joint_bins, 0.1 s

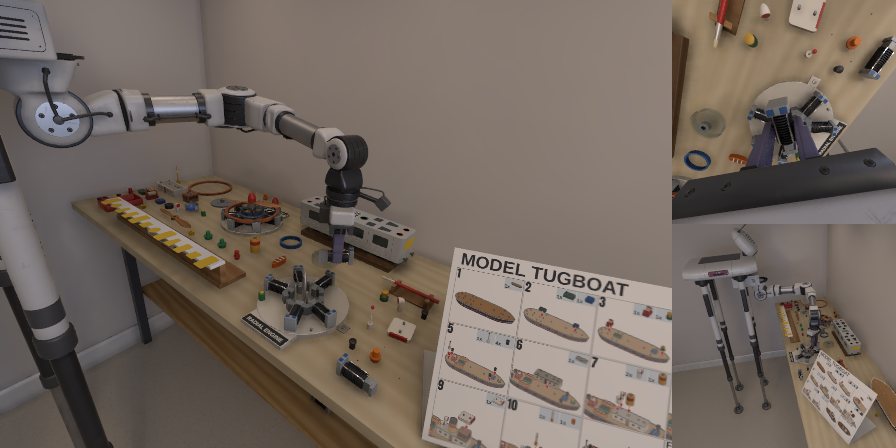R joints 10 94 97 90 86 83 132, 560 -455 145, -1 0 -100, -78 -62 1, 27. Torso joints 670. Base. Camera 40 -805 501, 75 52 -41, 60 -80 8

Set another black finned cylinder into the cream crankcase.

129 126 130 127 130 126 128 41 128 128 128 128
